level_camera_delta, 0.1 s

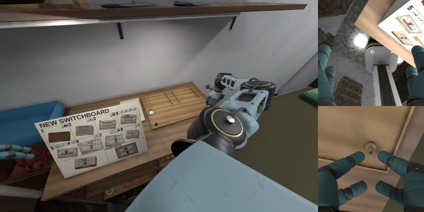R 395 568 568, 0 100 0, 83 0 55, 18, tips 18 -17 131, 19 17 131, -19 14 109, -19 -13 109. L -466 354 76, 0 100 0, 58 0 81, 112, tips 19 66 131, 19 -66 131, -19 -66 131, -19 66 131. Base. Head -54 46. Camera 625, 0 72 70, 100 0 0

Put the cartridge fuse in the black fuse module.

R500514500500500500500t500500500i500501500m500500500r500500500 L500500500 B500500500 E501500
